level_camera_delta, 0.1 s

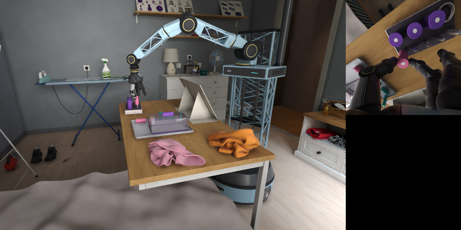R -289 325 1513, 1 100 0, 28 0 96, 24, tips 0 -25 176, 30 94 176, 0 22 178, -30 102 174. Base. Camera 1223, 0 30 95, 100 0 0

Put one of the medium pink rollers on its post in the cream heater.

R500522500500500500485t500513495i500500500m500480492r500505496 B500500500
